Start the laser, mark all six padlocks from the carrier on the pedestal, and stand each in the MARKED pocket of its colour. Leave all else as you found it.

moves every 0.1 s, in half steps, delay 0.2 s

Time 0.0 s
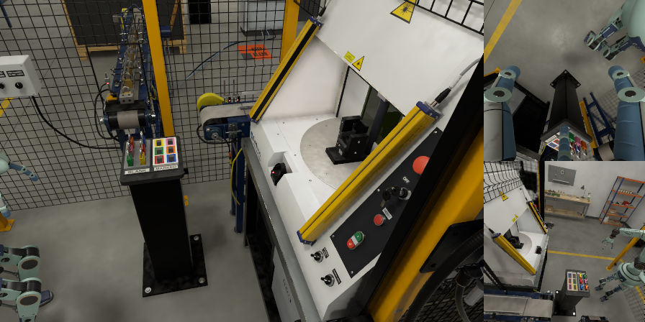C540 R333671414500600500454500589142t500418647i571541647m429541647e255590446

hold
R502500512500496500500
R505500531500492500500
R507500553500486500500
R511500569500480500500
R512500575500480500500
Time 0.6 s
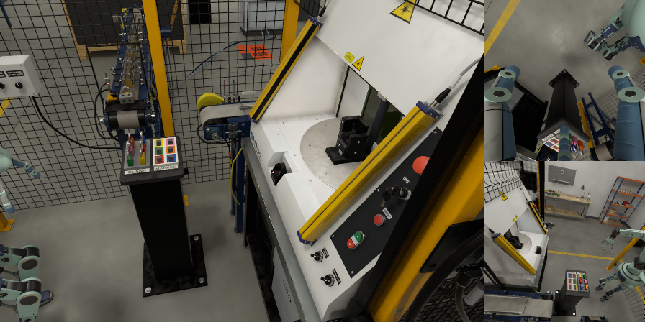C540 R334671421500600499449500586142t500418647i571541647m429541647e254589448

R513500577500480500500
R513500577502478499500
R512500575502478499500
R510500567502480499500
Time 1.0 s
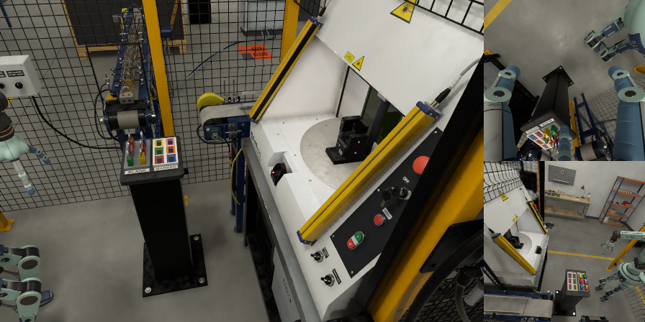C540 R337671438500600499436501577142t500418647i571541647m429541647e253589450

R508500554503484501500
R505500536503490501500
hold
hold
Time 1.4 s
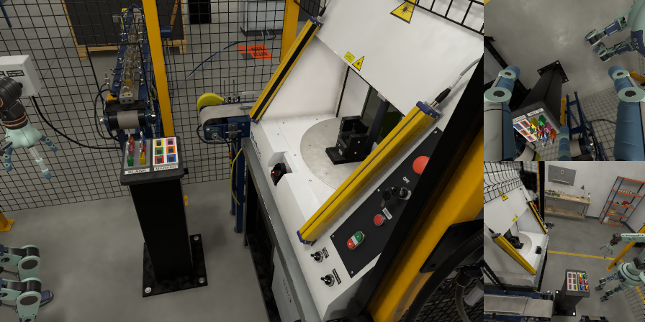C540 R339671450500600499427500568142t500418647i571541647m429541647e254590452

hold
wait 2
B501499501
B501497502
B502495503
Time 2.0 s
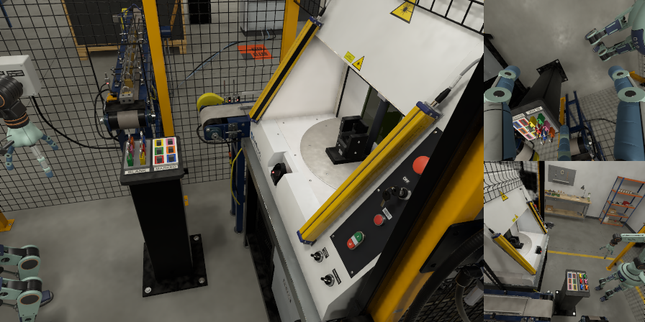C540 R339671450500600500427500568142t500418647i571541647m429541647e254590451

B503493505
B505491506
B506489507
B506488509
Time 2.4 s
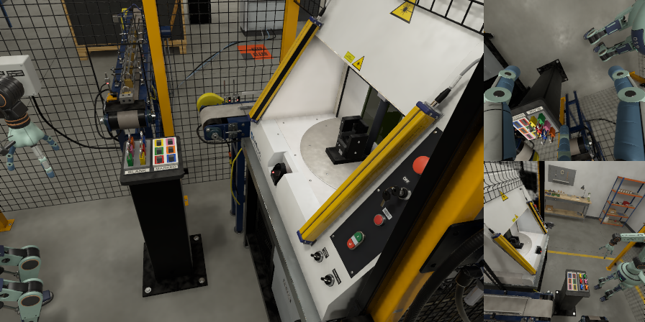C540 R341671450500600500426500567142t500418647i571541647m429541647e257590450

B507486510
B508484511
B509482513
B510480514
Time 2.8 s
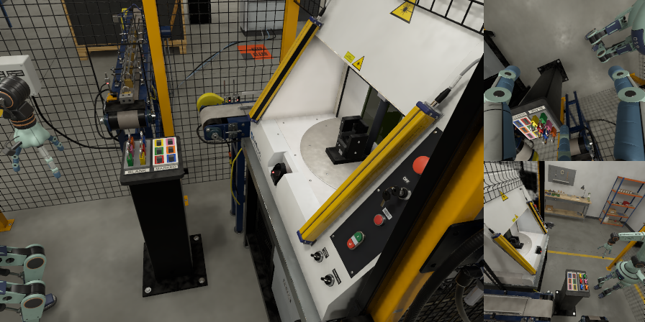C540 R346671449500600500424500565142t500418647i571541647m429541647e262590446

B511479515
B511478516
B512476517
B513474517
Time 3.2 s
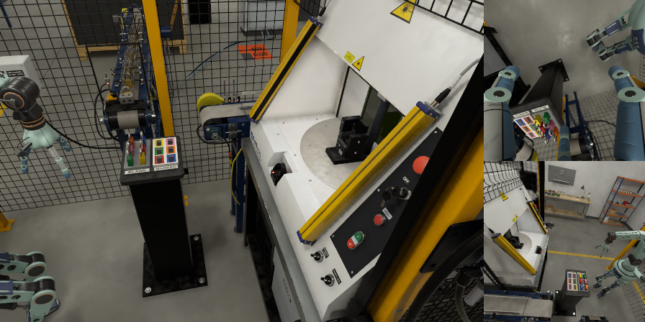C540 R354671448500600500421500562142t500418647i571541647m429541647e271590442

B514472519
B515471521
B515470521
B516469522
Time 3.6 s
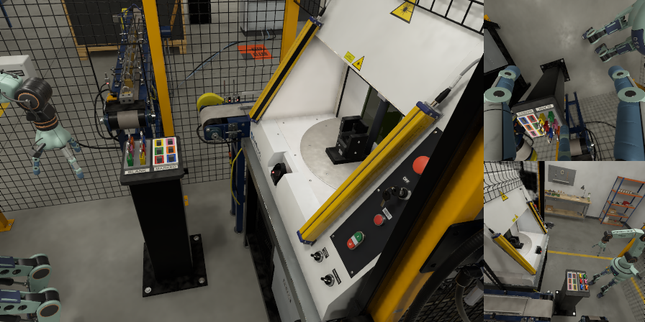C540 R365671447500600500418500557142t500418647i571541647m429541647e282590436

B516468523
B517467524
B518465524
B518465524
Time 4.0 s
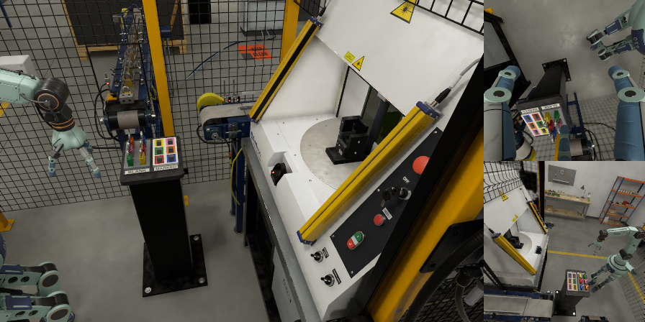C540 R377671447500600500414500551142t500418647i571541647m429541647e296590430

B519463526
B519463526
B519463526
B520462527
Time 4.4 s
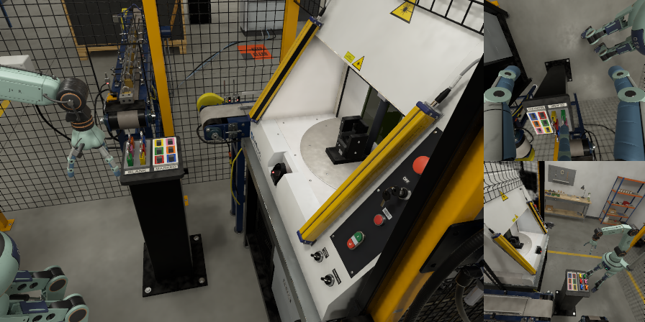C540 R391671448500600500410500544142t500418647i571541647m429541647e312590425

B520461528
B520460528
B520461527
B520462527
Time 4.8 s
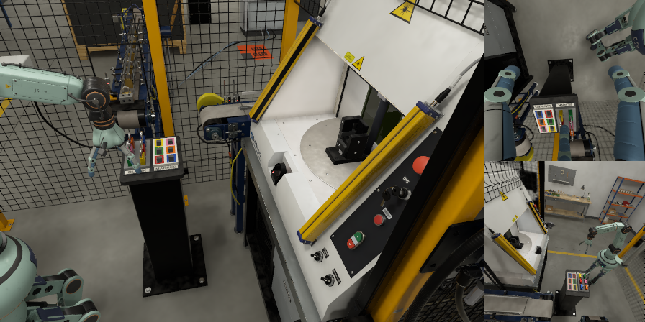C540 R407671450500600500407500537142t500418647i571541647m429541647e330590420

B521461528
B521460528
B520460528
B520460528
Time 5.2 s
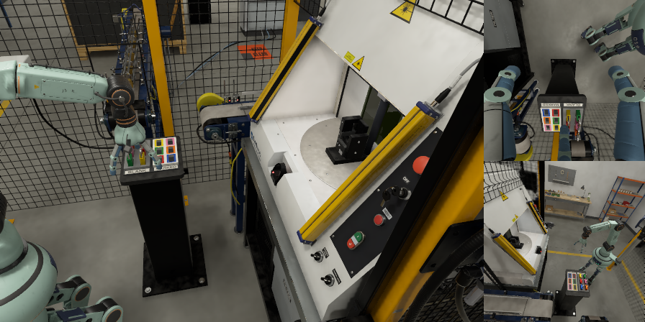C540 R422671454500600500404500529142t500418647i571541647m429541647e348590417

B521461528
B520462527
B520461527
B520462527
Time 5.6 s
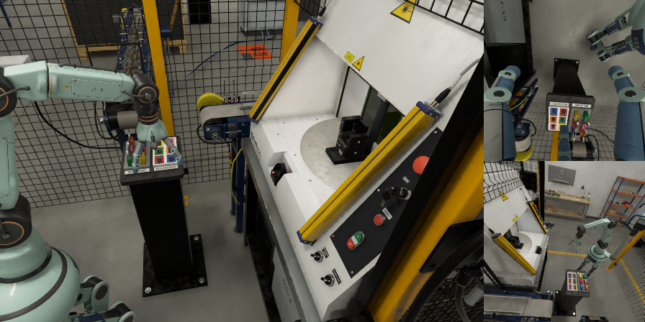C540 R437671458500600500402500520142t500418647i571541647m429541647e366590416

R502500499 B519463526
B519463526
B518464525
B518466524
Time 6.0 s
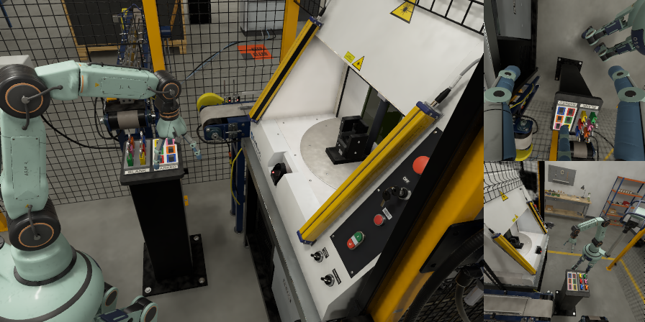C540 R451671464500600500401500512142t500418647i571541647m429541647e384590416

B518466524
B517467523
B516468523
B515470521
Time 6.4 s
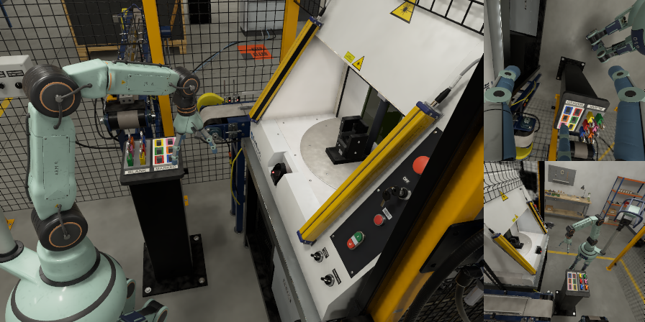C540 R463671471500600500400500505142t500418647i571541647m429541647e400590417

B515471521
B514472520
B513473519
B513474518
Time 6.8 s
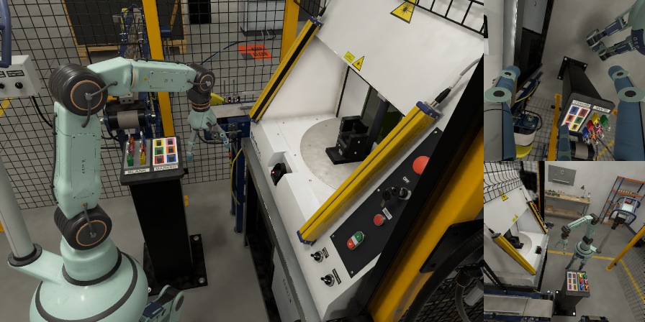C540 R473671477500600500400500498142t500418647i571541647m429541647e413590420

B512477516
B511478515
B510480514
B510481514
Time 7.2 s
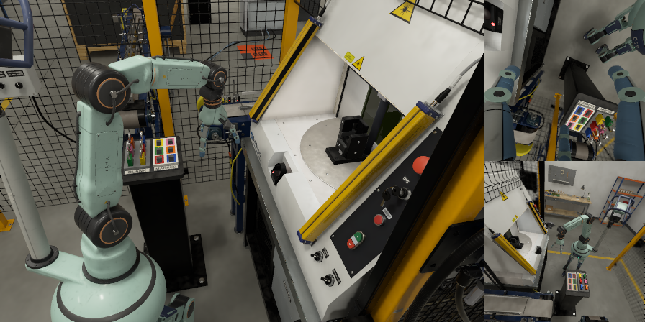C540 R482671483500600500400500493142t500418647i571541647m429541647e424590422

B509483512
B507485510
B506487509
B506488508
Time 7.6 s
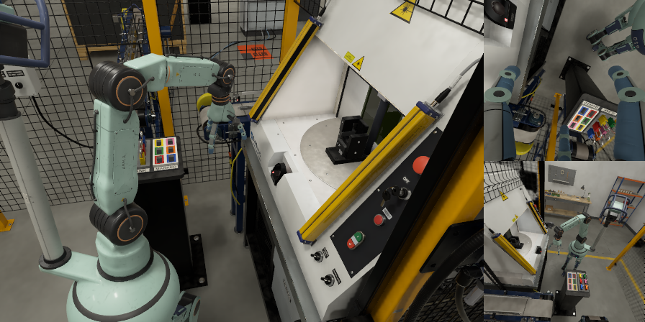C540 R488671487500600500401500489142t500418647i571541647m429541647e432590424

B505490507
B504492506
B503494504
B502496503
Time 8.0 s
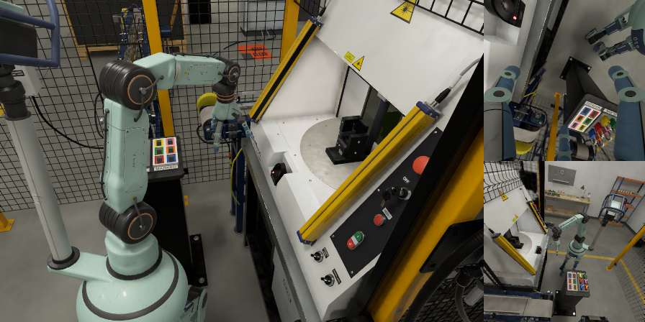C540 R491671490500600500401500487142t500418647i571541647m429541647e436590425

hold
hold
hold
hold
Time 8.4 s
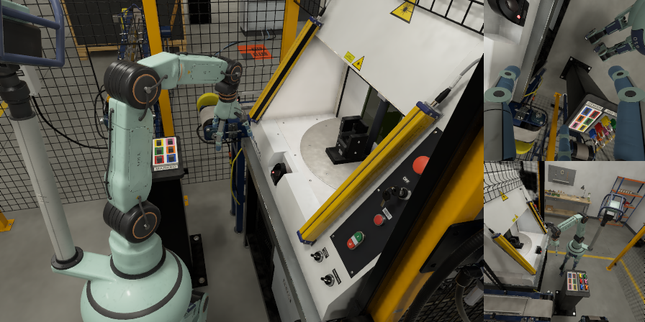C540 R492671491500600500401500486142t500418647i571541647m429541647e438590426

hold
R502500499500502500500t500505500i495497500m505497500
R504498498501506502500t500512500i490494500m510494500
R509498495503510501500t500511500i490494500m510494500
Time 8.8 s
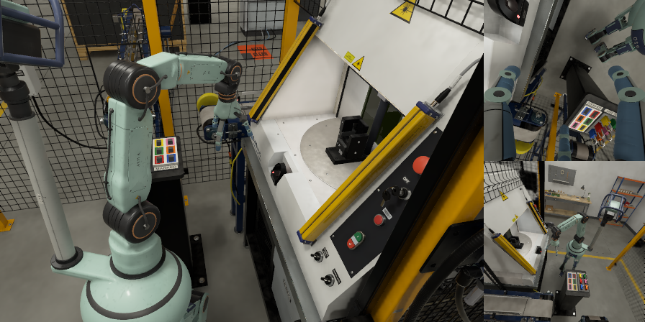C540 R492671491500600500401500486142t500418647i571541647m429541647e437590426

R513496491504516500500t500509499i491495499m509495499
R517494489505522502500t500506500i491495500m509495500
R520492487506528503500t500505500i490495500m510495500
R524490485508532503500t500506500i490494500m510494500
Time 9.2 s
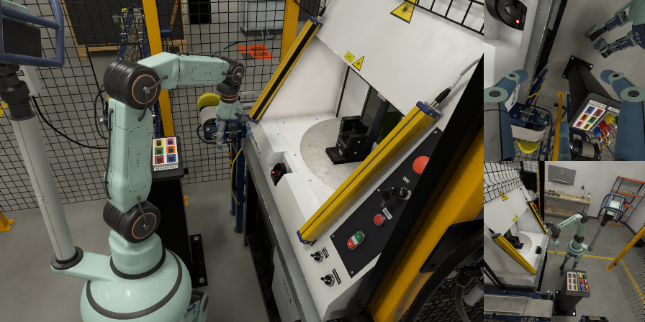C540 R494671489499600503400500496118t500432647i558533647m442533647e438589425

R523490483508532503500t500507500i490494500m510494500
R522488482508534503500t500508500i490494500m510494500
R524488481508534503500t500508500i490494500m510494500
R521488480509534504500t500508500i490494500m510494500
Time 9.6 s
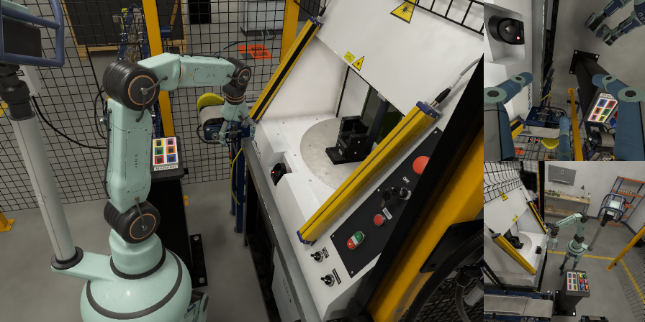C540 R499669486498600509402497520095t500440647i546527647m454527647e437589423

R518488479509534504500t500509500i490494500m510494500
R518484479508534503500t500509500i489494500m511494500
R517482477508534503500t500511500i489494500m511494500
R516482475510536502500t500512500i495497500m505497500
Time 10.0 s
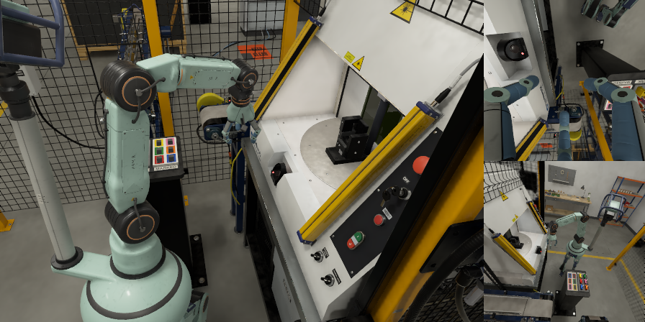C540 R503666482499599516411492544070t500450647i534520647m466520647e435588420

R515482476511534503500t500512500i496497500m504497500
R516480474509534504500t500512500
R517480473508534503500t500507498i488493496m512493496
R516480474510534502500t500504500i499500500m501500500
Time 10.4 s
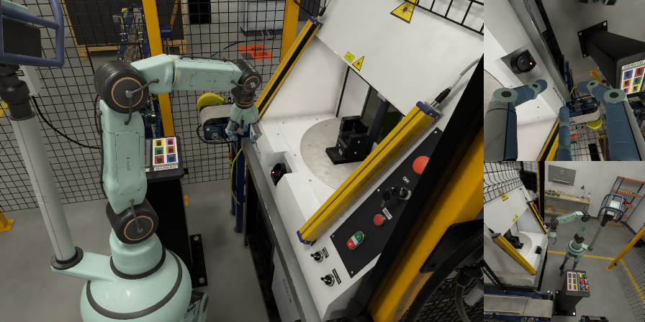C540 R507662477502597524426485565048t500465647i527515647m473515647e432587417

R515478472511534503500t500509497i490495496m510495496
R516480471509532504500t500501501i504503502m496503502
R516480471509532504500i504502501
R518478470511534503500
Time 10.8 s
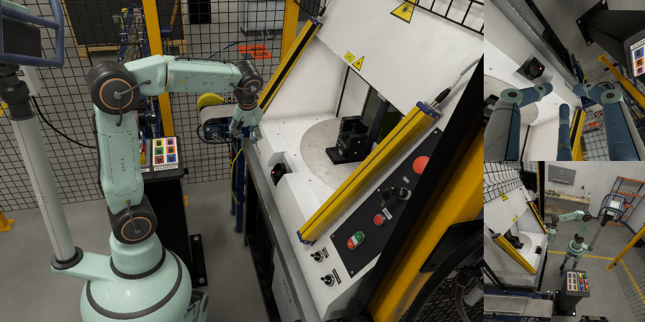C540 R510657471506595530445478581031t500474645i519511645m481511645e428587415

R517478468511534503500
R516478467511534503500
R516478467511532503500m499500500
R518478466511532503500
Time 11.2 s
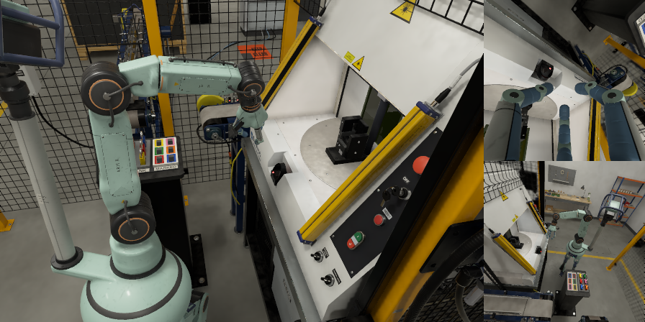C540 R514652464512593536469470590040t500471647i524514646m476514647e425586414

R518478466513532502500
R519478463514534504500
R518478461514534504500
R519478463513532502500
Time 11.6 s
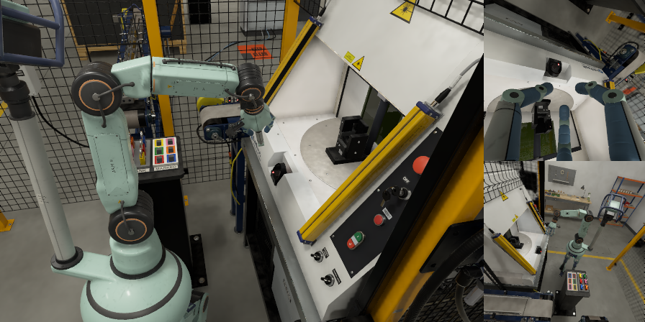C540 R519647456519589541493460591041t500471647i525514646m475514647e421586414

R520478460513532502500
R519478458513532502500
R519478458513532502500
R521478458515532503500
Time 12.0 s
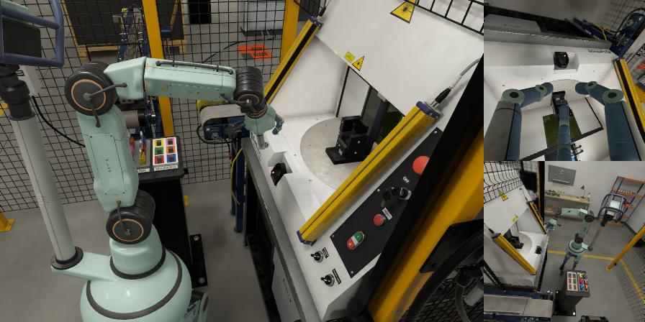C540 R523642448528586544516451586041t500471647i525514646m475514647e419587415

R521476455515532503500
R521476455514534501500
R520478456514532501500
R519478454515532503500
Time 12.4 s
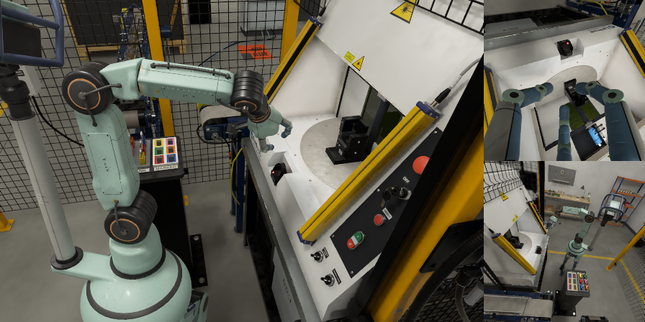C540 R528636438537581545537443573041t500471647i525514646m475514647e418587416

R520478453517532502500
R521480450516532501500
R521480450516532501500
R520478449518530500500
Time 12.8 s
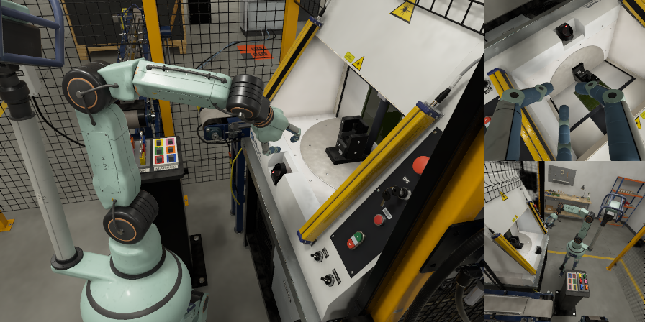C540 R533631428546576545554435554041t500471647i525514646m475514647e419587418

R520478449518530500500
R520480449516530501500
R521480446518532500500
R521480446518532500500
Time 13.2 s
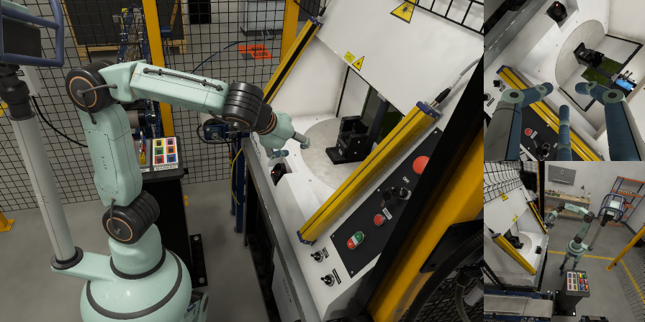C540 R537626416556571543565430530041t500471647i525514646m475514647e421587418

R519482447520530499500
R521484446520530499500
R523484445520530499500
R526484443521530498500
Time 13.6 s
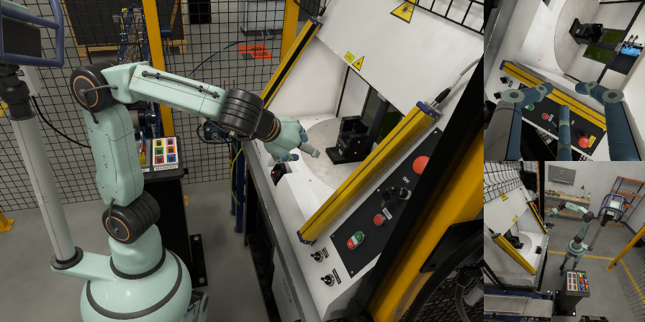C540 R542622404566564539569427504041t500471647i525514646m475514647e424587418

R527486445520528496500
R530490446519528497500
R530490446520530496500
R533492446520528496500
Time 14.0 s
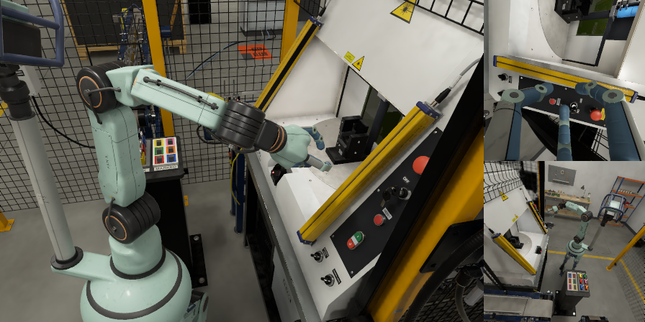C540 R548619392575558533566428477041t500471647i525514646m475514647e428587416

R533494446520528496500
R534496448520528496500
R530496455518524495500
R525496462513520495500
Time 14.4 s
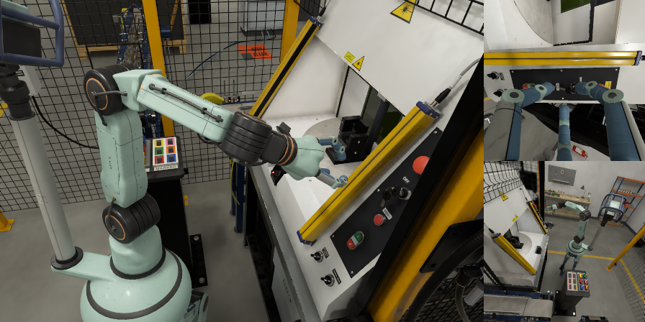C540 R556617380582551525556432453041t500471647i525514646m475514647e433586412

R521498471512516496500
R513498482508510498500
R508498489504506498500
hold
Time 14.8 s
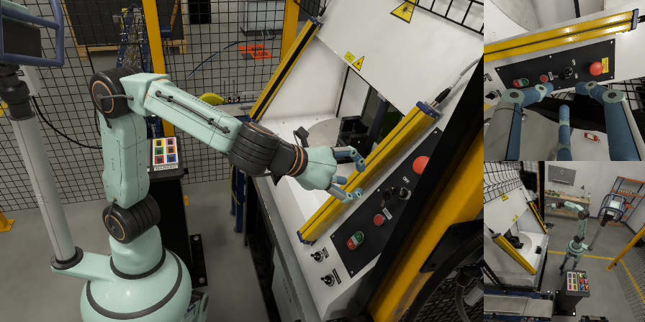C540 R562616372586547518547437438041t500471647i525514646m475514647e437587410

hold
hold
R514506504
R531512506
